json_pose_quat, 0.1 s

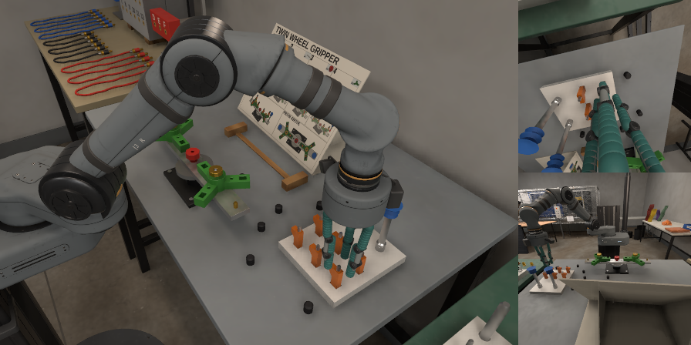R 487 -385 943, 0 0 -100, -87 -50 0, 32. Base. Camera 106 -686 1523, 43 65 -63, 83 -56 0
{"arm": {"position": [0.487, -0.385, 0.943], "rotation": [0.001, -0.865, 0.501, 0.000], "gripper": 0.032}, "base": [0.000, 0.000, 0.000]}

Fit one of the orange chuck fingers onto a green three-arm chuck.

{"arm": {"position": [0.488, -0.383, 0.937]}}
